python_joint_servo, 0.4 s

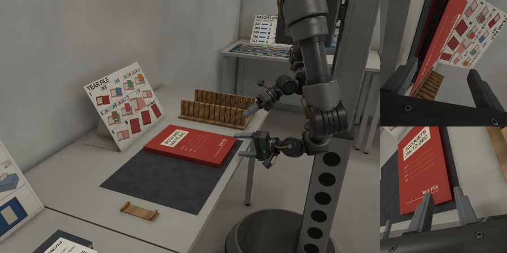R joints 3 22 -101 110 69 -36 45, 246 -25 113, 68 39 -62, 0 -85 -53, 32. L joints -23 19 -69 77 70 17 -49, 222 166 62, 97 -11 -22, 24 18 95, 76. Torso joints 916. Base. Camera -40 1306 690, 35 -83 -43, -92 -39 1
right.servo_j([0.046, 0.385, -1.763, 1.912, 1.200, -0.633, 0.786])
right.gripper.move(0.032)
left.servo_j([-0.402, 0.323, -1.207, 1.337, 1.213, 0.295, -0.855])
left.gripper.move(0.076)
torso.move(0.916)
base.move(0.000, 0.000, 0.000)

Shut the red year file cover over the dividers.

right.servo_j([0.047, 0.385, -1.763, 1.913, 1.199, -0.635, 0.786])
left.servo_j([-0.487, 0.350, -1.197, 1.441, 1.224, 0.340, -0.922])
